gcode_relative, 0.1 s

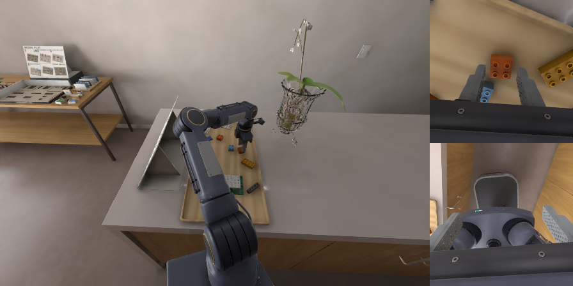R 368 -78 446, 0 0 -100, 0 -100 0, 110. L 283 653 48, 0 0 -100, -3 -100 0, 42. Base. Head 76 44. Camera -9 82 679, 17 70 -70, 97 -24 0

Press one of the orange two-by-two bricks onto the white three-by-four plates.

T2 G91 G1 X0.4 Y0.0 Z-7.6
